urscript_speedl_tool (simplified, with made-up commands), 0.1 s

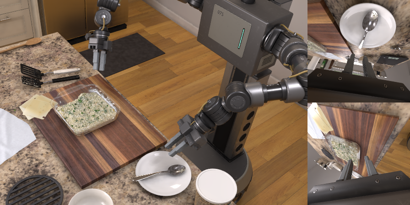R -160 917 1254, -2 79 -62, 49 55 68, 36. L 134 916 812, -66 72 -22, 34 3 -94, 25. Camera 1955, 5 66 75, 100 -8 0

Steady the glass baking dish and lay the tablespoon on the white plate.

right: speedl(in_tool([0.005, 0.002, -0.006, 0.00, 0.00, 0.00]), a=5)
right: rq_move(173)
left: speedl(in_tool([-0.001, -0.005, -0.005, 0.00, 0.00, 0.00]), a=5)
left: rq_move(197)
